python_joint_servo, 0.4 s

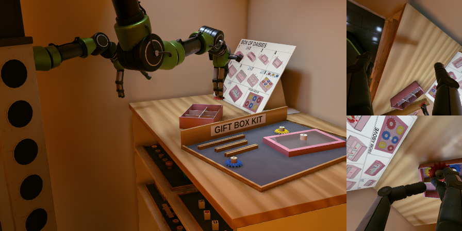R joints 4 12 86 15 -37 162, 688 -235 131, 37 4 -93, -92 -12 -38, 31, tips 0 27 115, 12 85 142, -12 65 147. L joints -5 -4 101 23 -39 157, 573 130 109, 33 -17 -93, 88 -29 37, 126, tips 0 75 146, 12 -74 147, -12 -74 147. Torso joints 720. Base. Camera -574 -872 413, 78 55 -28, 57 -82 -3
right.servo_j([0.065, 0.205, 1.504, 0.266, -0.648, 2.829])
right.gripper.move(0.031)
right.move_thumb(0.000, 0.027, 0.115)
right.move_index(0.012, 0.085, 0.142)
right.move_middle(-0.012, 0.065, 0.147)
left.servo_j([-0.089, -0.069, 1.766, 0.401, -0.677, 2.748])
left.gripper.move(0.126)
left.move_thumb(0.000, 0.075, 0.146)
left.move_index(0.012, -0.074, 0.147)
left.move_middle(-0.012, -0.074, 0.147)
torso.move(0.720)
base.move(0.000, 0.000, 0.000)

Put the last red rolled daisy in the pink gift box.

right.servo_j([-0.095, 0.212, 1.425, 0.331, -0.589, 2.767])
right.move_index(0.012, 0.079, 0.144)
right.move_middle(-0.012, 0.072, 0.145)
left.servo_j([-0.088, -0.069, 1.766, 0.405, -0.677, 2.746])
left.move_thumb(0.000, 0.075, 0.145)
left.move_middle(-0.012, -0.073, 0.147)
base.move(0.000, 0.000, 0.001)
